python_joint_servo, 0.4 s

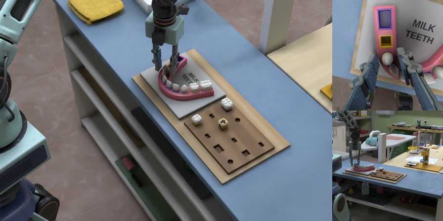R joints -19 56 -27 89 34 43 -42, 583 11 71, 0 1 -100, 33 -94 -1, 36. Torso joints 397. Base. Camera -233 -851 1239, 45 48 -76, 71 -70 -2
arm.servo_j([-0.332, 0.980, -0.463, 1.548, 0.587, 0.751, -0.729])
arm.gripper.move(0.036)
torso.move(0.397)
base.move(0.000, 0.000, 0.000)

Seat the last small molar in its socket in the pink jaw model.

arm.servo_j([-0.346, 0.953, -0.485, 1.558, 0.585, 0.775, -0.730])
